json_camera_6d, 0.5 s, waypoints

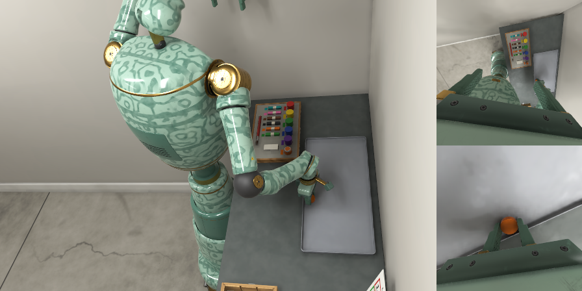R 353 200 1606, 22 65 72, -42 73 -53, 34. L 36 -506 1499, 23 66 72, 82 27 -51, 110. Base. Camera 1390, -23 -66 -72
{"right": {"position": [0.353, 0.200, 1.606], "rotation": [0.879, 0.191, -0.437, -0.424, 0.732, -0.533], "gripper": 0.034}, "left": {"position": [0.036, -0.506, 1.499], "rotation": [0.530, -0.701, 0.476, 0.817, 0.272, -0.508], "gripper": 0.110}, "base": [0.000, 0.000, 0.000]}

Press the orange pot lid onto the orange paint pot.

{"right": {"position": [0.329, 0.128, 1.602], "rotation": [0.903, 0.144, -0.405, -0.369, 0.742, -0.559], "gripper": 0.023}, "left": {"position": [0.036, -0.506, 1.499], "rotation": [0.530, -0.701, 0.476, 0.817, 0.273, -0.508], "gripper": 0.110}, "base": [0.000, 0.000, 0.000]}
